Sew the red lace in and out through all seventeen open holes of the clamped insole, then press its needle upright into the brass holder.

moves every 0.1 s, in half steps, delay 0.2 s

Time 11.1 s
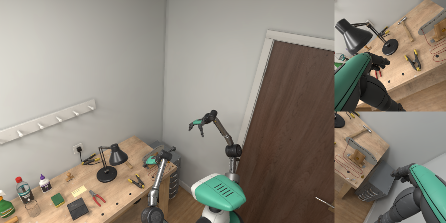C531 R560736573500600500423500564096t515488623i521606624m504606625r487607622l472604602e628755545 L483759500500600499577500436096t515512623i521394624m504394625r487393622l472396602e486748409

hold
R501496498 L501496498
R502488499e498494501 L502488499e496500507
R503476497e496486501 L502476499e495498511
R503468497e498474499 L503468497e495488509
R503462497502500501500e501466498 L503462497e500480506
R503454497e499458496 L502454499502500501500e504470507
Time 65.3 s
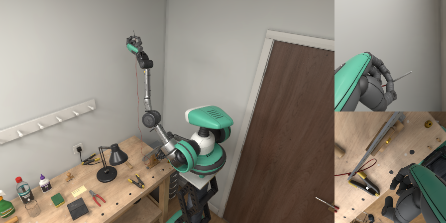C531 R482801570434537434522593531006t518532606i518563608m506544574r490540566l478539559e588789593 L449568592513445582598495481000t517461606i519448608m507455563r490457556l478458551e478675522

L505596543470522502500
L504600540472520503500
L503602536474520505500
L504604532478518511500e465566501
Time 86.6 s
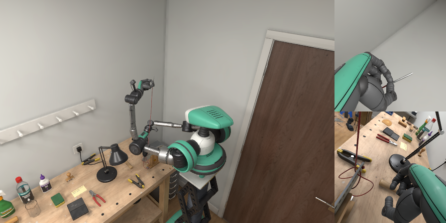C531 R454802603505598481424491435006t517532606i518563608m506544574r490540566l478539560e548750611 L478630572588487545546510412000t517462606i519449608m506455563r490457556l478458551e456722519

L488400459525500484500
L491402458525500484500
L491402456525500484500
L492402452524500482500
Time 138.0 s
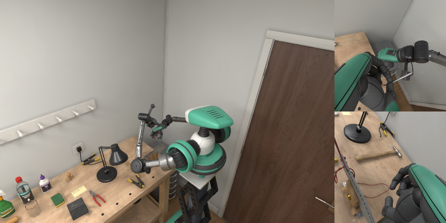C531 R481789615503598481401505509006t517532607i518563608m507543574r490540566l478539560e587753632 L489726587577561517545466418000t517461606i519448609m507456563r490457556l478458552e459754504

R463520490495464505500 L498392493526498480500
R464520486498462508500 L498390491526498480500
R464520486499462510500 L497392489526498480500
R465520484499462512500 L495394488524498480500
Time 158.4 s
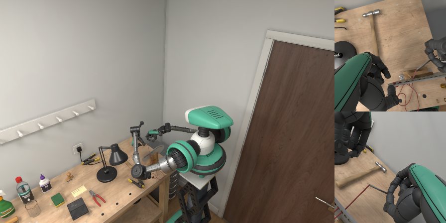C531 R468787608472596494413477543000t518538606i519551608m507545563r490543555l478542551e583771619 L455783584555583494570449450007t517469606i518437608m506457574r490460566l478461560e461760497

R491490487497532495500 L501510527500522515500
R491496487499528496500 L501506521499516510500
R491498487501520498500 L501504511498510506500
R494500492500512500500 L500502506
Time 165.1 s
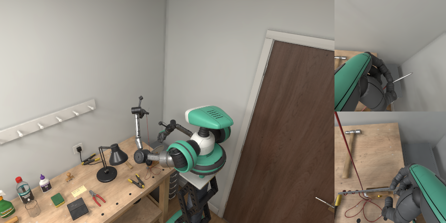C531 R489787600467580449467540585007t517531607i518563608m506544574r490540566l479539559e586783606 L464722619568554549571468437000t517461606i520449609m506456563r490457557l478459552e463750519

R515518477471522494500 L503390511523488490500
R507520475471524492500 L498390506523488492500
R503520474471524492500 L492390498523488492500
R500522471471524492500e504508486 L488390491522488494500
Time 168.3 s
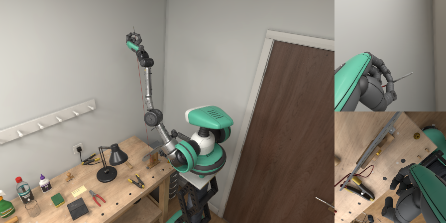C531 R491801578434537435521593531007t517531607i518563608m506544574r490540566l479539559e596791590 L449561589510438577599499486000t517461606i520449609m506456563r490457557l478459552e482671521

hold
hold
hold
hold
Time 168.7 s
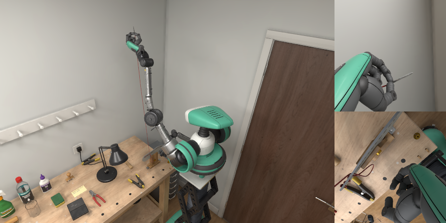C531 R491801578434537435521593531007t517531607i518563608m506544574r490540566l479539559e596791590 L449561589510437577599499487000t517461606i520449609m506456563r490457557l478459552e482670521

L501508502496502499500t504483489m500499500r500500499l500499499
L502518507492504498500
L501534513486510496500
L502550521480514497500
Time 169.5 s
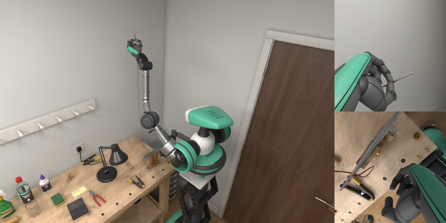C531 R491801578434537435522593531007t517531607i518563608m506544574r490540566l479539559e596791590 L450577595518453586597492476000t517461606i520449609m506455563r490457556l478458551e474678522

L504600540470520502500
L502604538472520505500
L503606534477520508500
L508606533482522512500
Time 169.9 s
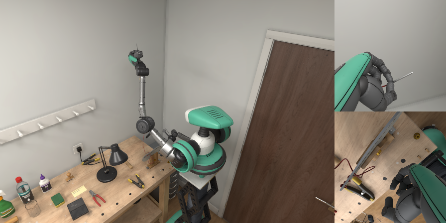C531 R491801578434537435521593531007t517531607i518563608m506544574r490540566l479539559e596791590 L451598604531471591593487465000t517461606i520449609m506455563r490457556l478458551e467689523

L512604532487522517500
L516604531492522523500
L519604530495522528500
L517606529497524528500
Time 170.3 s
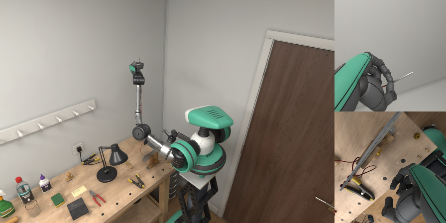C531 R491802578434537435522593531007t517531607i518563608m506544574r490540566l479539559e596791590 L454618610545483588588492454000t517461606i520449609m506455563r490457556l478458551e462701524

L514606526496522530500e486576490
L510608523498522531500e488574482
L509608521498520531500e495570488
L509608521496520530500e502568492
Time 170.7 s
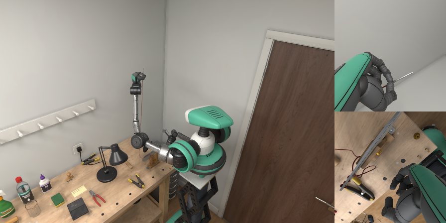C531 R491802578434537435522593531007t517531607i518563608m506544574r490540566l479539559e596791590 L458641615560496580580508441000t517461606i520449609m506455563r490457556l478458551e459719524

L511608520495520532500e504560493
L513608520495520532500e506554493
L515608521495520532500e506548491
L516608519494520529500
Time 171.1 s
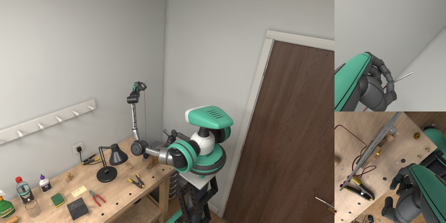C531 R491802578434537435522593531007t517531607i518563608m506544574r490540566l479539559e596791590 L460664619570512571567523430000t517461606i520449609m506455563r490457556l478458551e458733521

L514608516494520529500
L514608510494520529500
L508606500494522529500
L501606490494522529500
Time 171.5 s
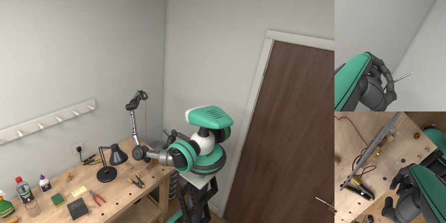C531 R491801578434537435521593531007t517531607i518563608m506544574r490540566l479539559e596791590 L464687622574530560551532420000t517461606i520449609m506455563r490457556l478458551e460742520

L493606481494524529500
L486606475492524529500
L483604471493526527500
L485604471493528527500
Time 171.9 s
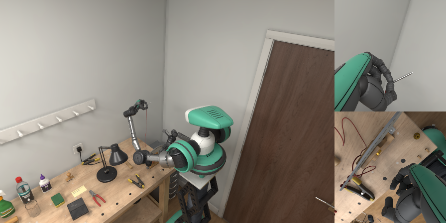C531 R491801578434537435521593531007t517531607i518563608m506544574r490540566l479539559e596791590 L463713619575550544527537411000t517461606i520449609m506455563r490457556l478458551e462751516

L485604473493528525500
L486606474493530525500
L486606474495530526500
L486606474495530526500
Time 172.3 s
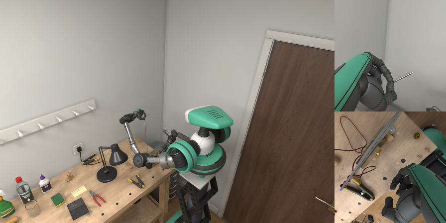C531 R491801578434537435522593531007t517531607i518563608m506544574r490540566l479539559e596791590 L460733613572563529506536407000t517461606i520449609m506455563r490457556l478458551e462753514

R498500501500502500500 L487606478495530526500
R493504502500504500500 L492604485495532526500
R484508506500506500500 L498604493495532526500
R475514510500510500500 L502604501495532528500
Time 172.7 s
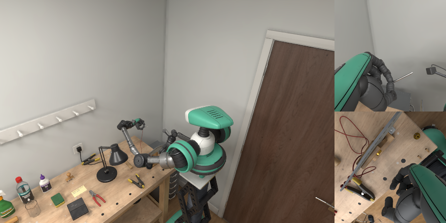C531 R490802578433537435522593530007t517531607i518563608m506544574r490540566l479539559e595791590 L457759607563577510476531408000t517461606i520449609m506455563r490457556l478458551e463754516

R463518513500514500500e481496507 L503604505497532528500
R457522513500516500500e479492517 L504602507497530528500
R458522518500516500500e477492517 L504604507497530528500
R460518518500514500500e477492515 L505602505498528529500
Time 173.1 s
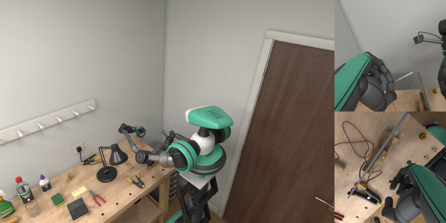C531 R484805581429537440524593529007t517531607i518563608m506544574r490540566l479539559e593791590 L457778607550587496453523415000t517461606i520449609m506455563r490457556l478458551e465753521

R469512516500510500500e480490520 L505594503500524525500
R477506515500506500500e486488521 L503584503499518520500
R487502511 L504566501499512512500
R492498508 L504550499500506508500
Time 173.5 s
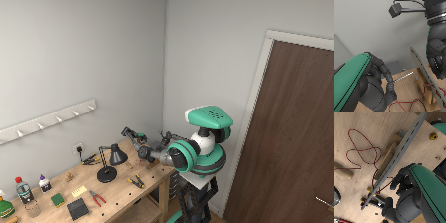C531 R476808585424537447527593526007t517531607i518563608m506544574r490540566l479539559e587788595 L457801607530594486434510426000t517461606i520449609m506455563r490457556l478458551e470750531

L505534497
L503520497
L500508500
L500502500
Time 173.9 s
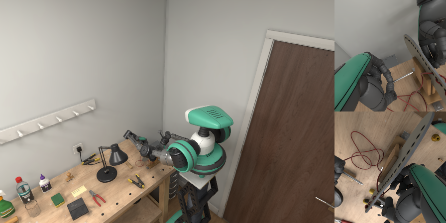C531 R474808586424537447527593526007t517531607i518563608m506544574r490540566l479539559e586788596 L457809607527595485431508428000t517461606i520449609m506455563r490457556l478458551e472751532

hold
hold
Lt505483490i504516487
hold
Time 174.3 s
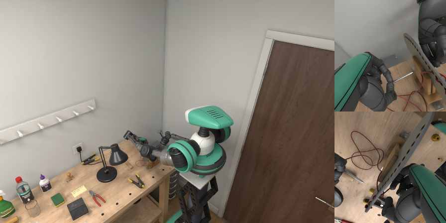C531 R475808586424537447527593526007t517531607i518563608m506544574r490540566l479539559e586788596 L457809607526595485432508428000t517461606i520449609m506455563r490457556l478458551e472751533

hold
L501500498501502502500
L503500495503502503500
R500500500502500501500 L509500490507500506500
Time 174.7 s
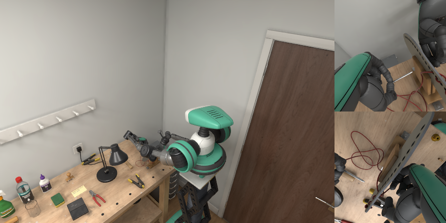C531 R475808586424537447527593526007t517531607i518563608m506544574r490540566l479539559e586788596 L457809607526596486431508428000t517461607i519449609m506455563r490457556l478458551e472751532

R501500498 L517498482510500509500
L521498477510500509500
R501500498 L521498477508500508500e487534441
L519498482505500505500
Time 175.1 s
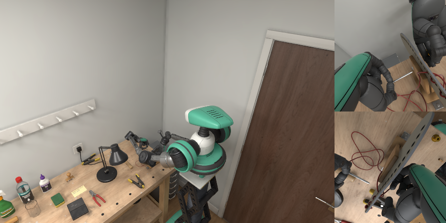C531 R475808586423537447526593527007t517531607i518563608m506544574r490540566l479539559e587788596 L460810604520597491431508429000t517461607i519449609m506455563r490457556l478458551e470761520

L516498486
L516498488
L514500485
L517500482
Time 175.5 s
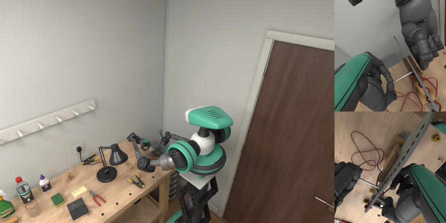C531 R475809586423537447526593527007t517531607i518563608m506544574r490540566l479539559e587788596 L463809601518598493430508429000t517461607i519449609m506455563r490457556l478458551e469764514

L520500479
L520500479
L520500480
L514498485
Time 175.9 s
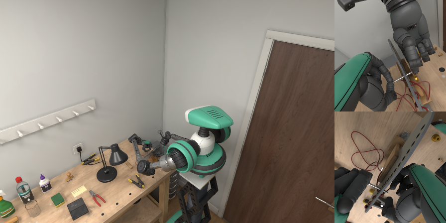C531 R475808586424537447526593527007t517531607i518563608m506544574r490540566l479539559e587788596 L468809596518598493430508429000t517461607i519449609m506455563r490457556l478458551e469767507

L511500491
hold
hold
hold
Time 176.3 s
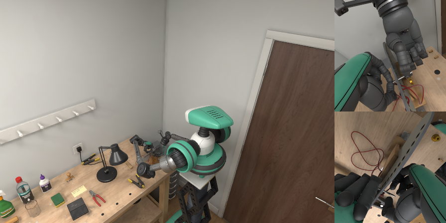C531 R475808586423537447526593527007t517531607i518563608m506544574r490540566l479539559e587788596 L470809594518598493430508429000t517461607i519449609m506455563r490457556l478458551e469768505

Rt500504500i500496500
Rt500505500i500495500
Ri500495500
Ri500495500
Rt500501500i500495500
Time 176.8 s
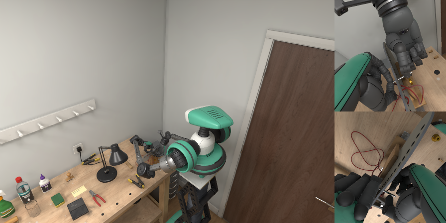C531 R475808586423537447526593527001t517535607i518558608m506544574r490540566l479539559e587788596 L470809594518598493430508429000t517461607i519449609m506455563r490457556l478458551e469768505

Rt500501500i500495500
Rt500502500i500495500
Rt500503500
Rt500501499i500498499
